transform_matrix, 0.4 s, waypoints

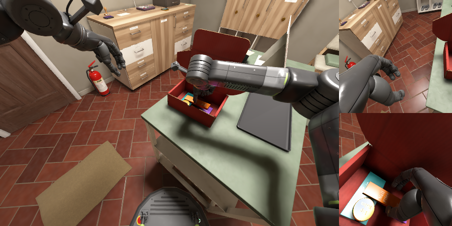R 571 -137 60, 0 0 -100, 80 -60 0, 45, tips 14 17 125, 24 77 125, 7 77 125, -10 40 66, -21 39 59. L 549 187 221, 1 -26 -96, -100 -1 -1, 31, tips 15 -23 125, 24 -70 125, 6 -70 126, -10 -41 66, -21 -39 59. Base. Head 0 41. Camera 168 1 443, 62 0 -78, 1 -100 0
right matrix: 0.598 0.802 0.000 0.571 0.802 -0.598 -0.002 -0.137 -0.002 0.001 -1.000 0.060; gripper: 0.045; thumb: 0.014 0.017 0.125; index: 0.024 0.077 0.125; middle: 0.007 0.077 0.125; ring: -0.010 0.040 0.066; little: -0.021 0.039 0.059
left matrix: 0.005 -1.000 0.007 0.549 -0.965 -0.007 -0.263 0.187 0.263 -0.006 -0.965 0.221; gripper: 0.031; thumb: 0.015 -0.023 0.125; index: 0.024 -0.070 0.125; middle: 0.006 -0.070 0.126; ring: -0.010 -0.041 0.066; little: -0.021 -0.039 0.059
base: 0.000 0.000 0.000
head: 0.005 0.716

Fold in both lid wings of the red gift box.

right matrix: 0.548 0.836 0.006 0.565 0.836 -0.548 0.024 -0.142 0.023 -0.008 -1.000 0.111; gripper: 0.037; thumb: 0.015 0.022 0.125; index: 0.024 0.072 0.125; middle: 0.007 0.072 0.125; ring: -0.010 0.040 0.065; little: -0.021 0.039 0.058
left matrix: 0.005 -1.000 0.007 0.552 -0.965 -0.007 -0.263 0.176 0.263 -0.005 -0.965 0.223; gripper: 0.032; little: -0.021 -0.039 0.060
head: 0.003 0.717
